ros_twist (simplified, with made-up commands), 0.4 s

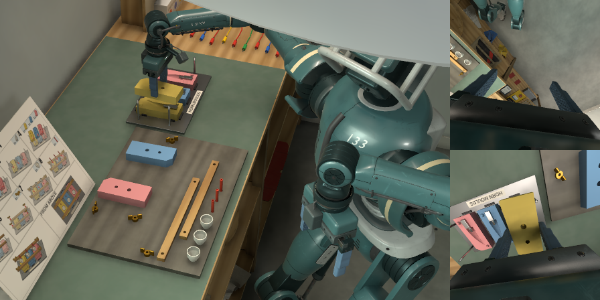R 322 -608 116, 0 0 -100, 70 72 0, 56. L 323 262 345, 0 0 -100, 0 100 0, 110. Base. Camera 879 947 1336, -34 -67 -66, -91 42 4

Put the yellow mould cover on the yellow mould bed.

right_twist: {linear: {x: -0.011, y: -0.032, z: -0.087}, angular: {x: -0.01, y: 0.00, z: 0.16}}
right_gripper: {position: 0.046}
left_twist: {linear: {x: 0.000, y: 0.000, z: 0.000}, angular: {x: 0.00, y: 0.00, z: 0.00}}
left_gripper: {position: 0.110}
cmd_vel: {linear: {x: 0.000, y: 0.000}, angular: {z: 0.000}}
